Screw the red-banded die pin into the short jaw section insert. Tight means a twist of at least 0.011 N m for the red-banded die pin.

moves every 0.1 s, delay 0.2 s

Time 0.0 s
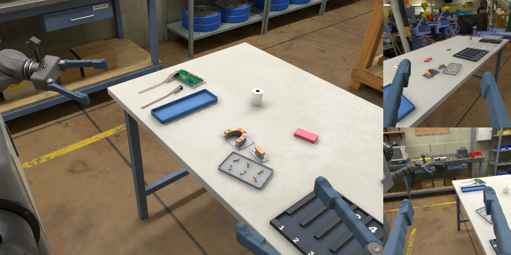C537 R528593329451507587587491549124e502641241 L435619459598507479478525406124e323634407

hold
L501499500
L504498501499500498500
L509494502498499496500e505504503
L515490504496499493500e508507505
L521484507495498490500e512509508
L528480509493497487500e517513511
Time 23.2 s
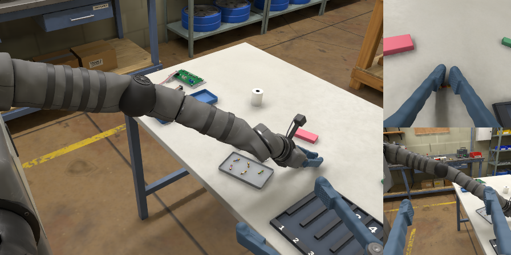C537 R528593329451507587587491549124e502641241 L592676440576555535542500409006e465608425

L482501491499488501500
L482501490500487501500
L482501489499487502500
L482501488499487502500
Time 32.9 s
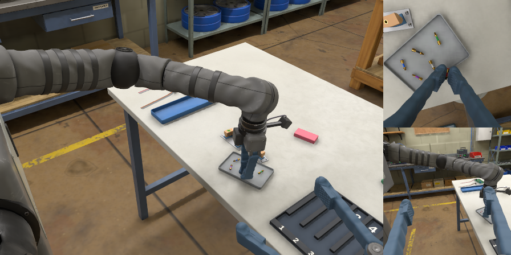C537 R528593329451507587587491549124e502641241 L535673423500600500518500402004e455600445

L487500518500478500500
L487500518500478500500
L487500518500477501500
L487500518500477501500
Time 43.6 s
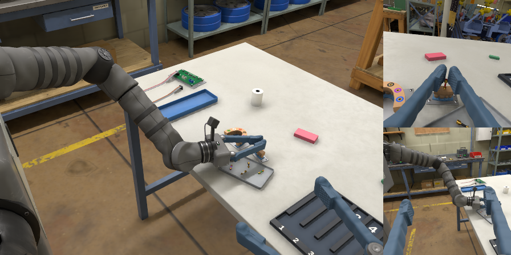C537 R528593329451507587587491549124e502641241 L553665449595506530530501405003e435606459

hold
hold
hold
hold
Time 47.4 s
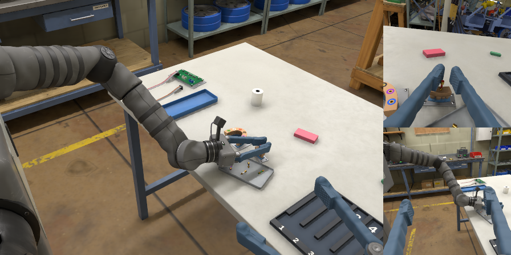C537 R528593329451507587587491549124e502640241 L557666448594512530531500405010e438604457

L499500524
L488500521
L483500507
L482500493
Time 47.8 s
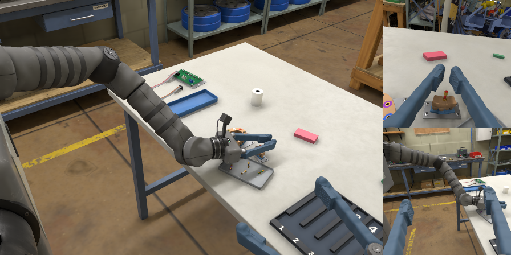C537 R528593329451507587587491549124e502640241 L560666453595512530530500405010e439604456

L482501491e491499506
R499500500 L488501487
L498501485
L508501487
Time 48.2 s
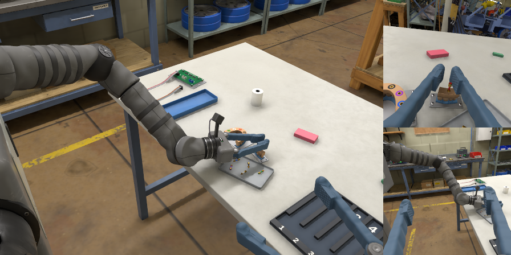C537 R528593329451507587587491549124e502640241 L554666451595512530531500405010e435604459

L517500492
R501500500 L521500498
L520499501
L511499513
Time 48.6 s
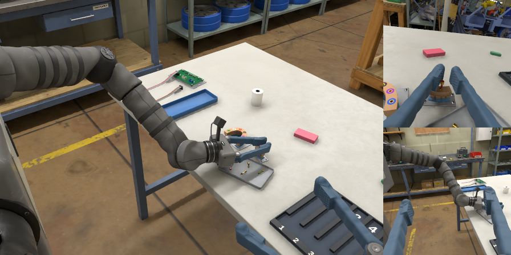C537 R528593329451507587587491549124e502641241 L557667448594512530531500405010e438605457

R500500500 L499499524
L488500521e490493509
L483500507
L482500493
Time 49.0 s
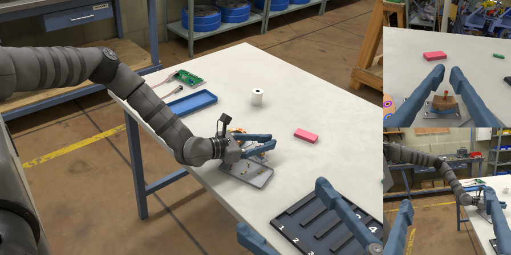C537 R528593329451507587587491549124e502640241 L559666454595512530530500405010e438604457

L481501491
L486502491
L492501490
L495498493502500497500
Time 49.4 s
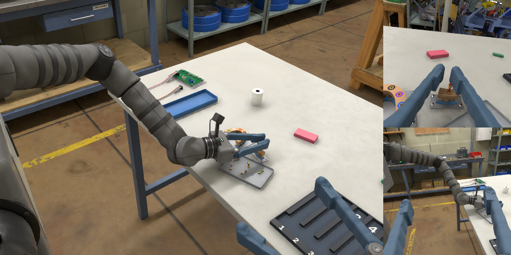C537 R528593329451507587587491549124e502640241 L554666451595512530530500405010e435604459

L497495495503500495500
L498495497503500495500
hold
hold
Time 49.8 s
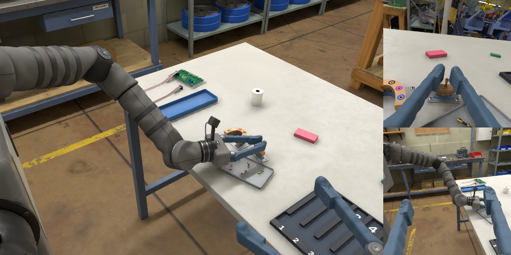C537 R528593329451507587587491549124e502640241 L552665449595507531531501405010e434606459

hold
L502504501498500503500
L503507501497500505500
L504506497497500505500
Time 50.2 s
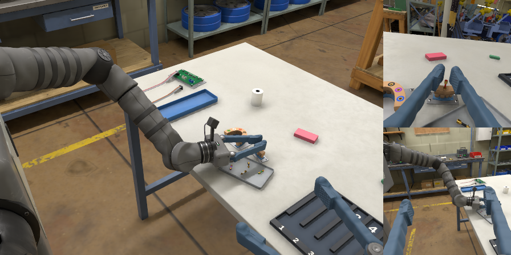C537 R528593329451507587587491549124e502640241 L552665449595507531531501405010e434606459

L505503493
L510501494
L516500497
L521500498
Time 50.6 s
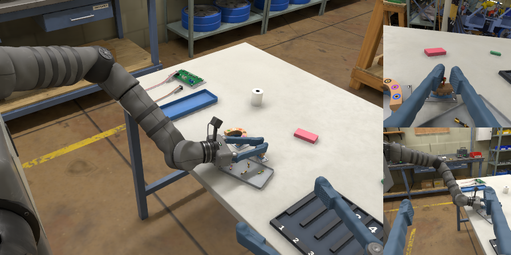C537 R528593330451507587587491549124e502640241 L554667448594512531531500405010e436605458

L520499501
L511499512e507495497
L500499524e498492505
L489500521
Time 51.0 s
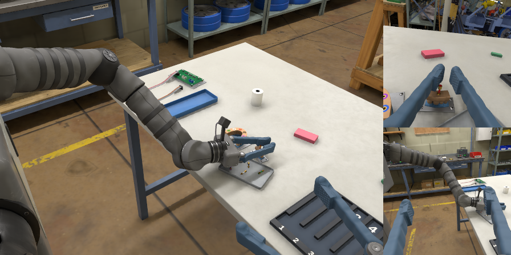C537 R528593329451507587587491549124e502640241 L560667449595512530531500405010e440605455

L483500508
R500500500 L482501494
L481501491
L486501490
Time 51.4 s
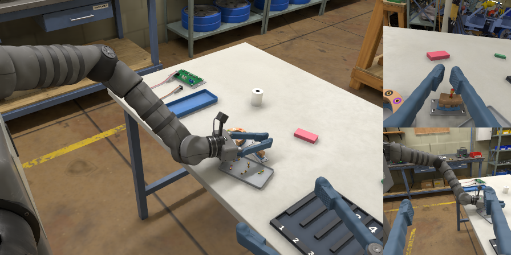C537 R528593329451507587587491549124e502640241 L556666453595512530530500405010e437604458

L492501490501500500500
L496497493502500497500
L497494495503500495500
L497494497502500495500
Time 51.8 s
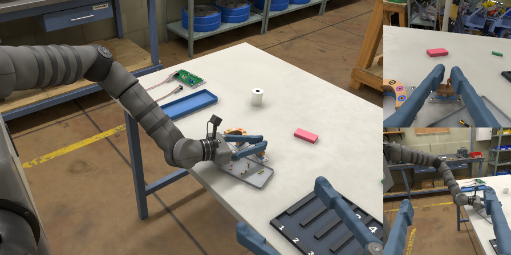C537 R528593330451507587587491549124e502640241 L553666450595511531531500405010e435605459

R500500500
hold
hold
hold
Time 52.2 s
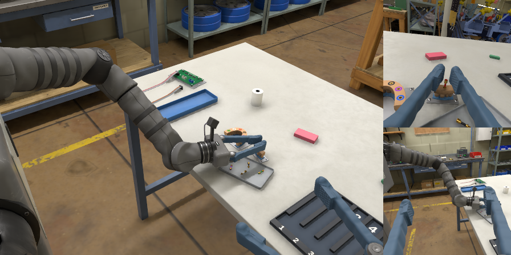C537 R528593329451507587587491549124e502640241 L552665449595506531531500405010e434607459

L501500501500494501500
L500501502499487502500
L500501501498483502500
L500502501498481503500e513516483
L499502501498480503500e515517481
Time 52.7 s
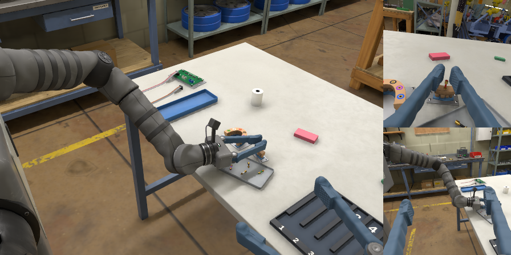C537 R528593329451507587587491549124e502640241 L552665449591508541541500409010e435609456

L499503500498481503500
L499502500499487502500
L499502501500493501500
hold
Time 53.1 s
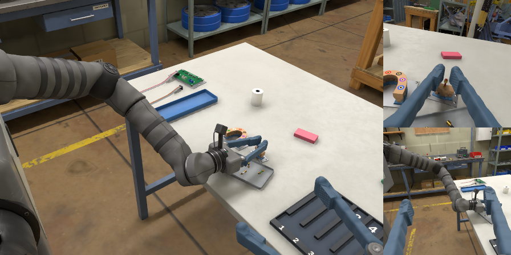C537 R528593329451507587587491549124e502640241 L552666450580512559559500420010e440615450

hold
hold
L500500500500500500490
hold
hold
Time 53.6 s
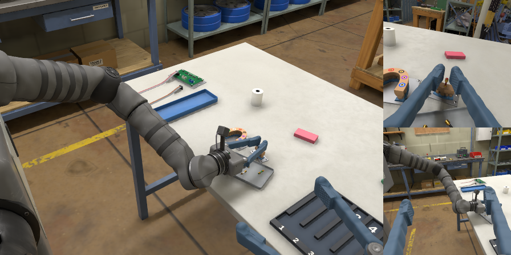C537 R528593329451507587587491549124e502640241 L552666450578512561561500421010e440616449

hold
hold
hold
hold
